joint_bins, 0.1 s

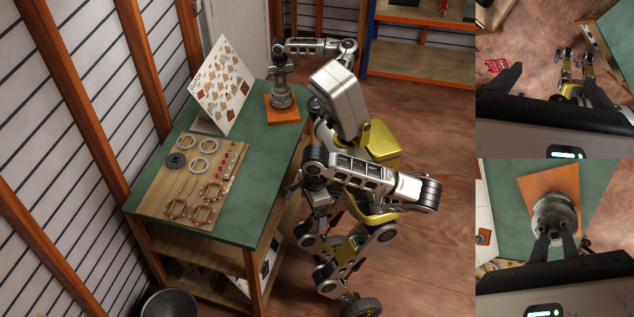R joints 74 139 -79 106 102 -86 68, 84 -600 161, 0 1 -100, -99 17 0, 23. L joints 7 142 28 94 -31 109 -154, 283 287 466, 0 0 -100, 0 -100 0, 110. Torso joints 368. Base. Camera 573 967 1527, -10 -66 -75, -96 26 -10

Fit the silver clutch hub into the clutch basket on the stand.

128 129 126 128 127 129 127 0 128 128 128 128 128 128 128 255 128 128 128 128
